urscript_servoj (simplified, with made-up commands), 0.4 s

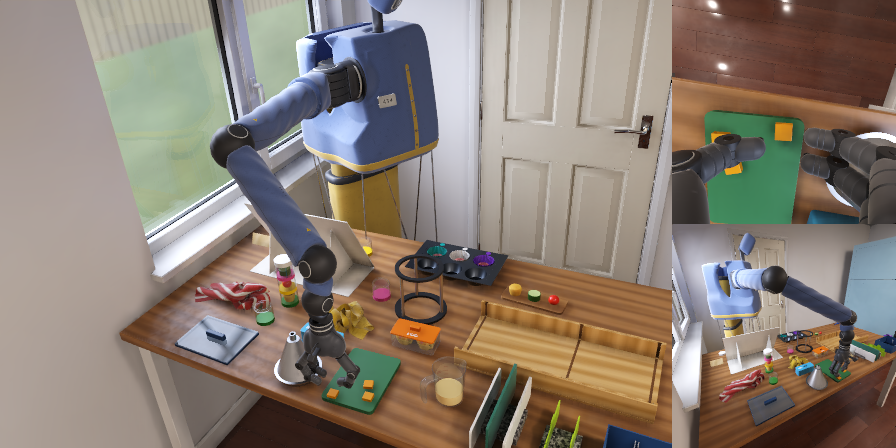R joints 95 61 -124 73 -61 11 -109, 766 -706 59, 1 1 -100, -83 -56 -1, 38, tips 0 -31 159, 15 30 160, -15 29 160. Torso joints 847. Base. Camera 1797 -1178 1132, -78 41 -47, 51 85 -10
servoj([1.6518, 1.0575, -2.1677, 1.2761, -1.0612, 0.1892, -1.9071])
rq_move(191)
set_thumb([0.000, -0.031, 0.159])
set_index([0.015, 0.030, 0.160])
set_middle([-0.015, 0.029, 0.160])
set_torso([0.847])
set_base([0.000, 0.000, 0.0000])

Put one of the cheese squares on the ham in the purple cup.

servoj([1.6230, 1.0490, -2.1651, 1.2629, -1.0358, 0.1847, -1.9043])
set_index([0.015, 0.030, 0.161])
set_base([0.000, 0.000, -0.0001])
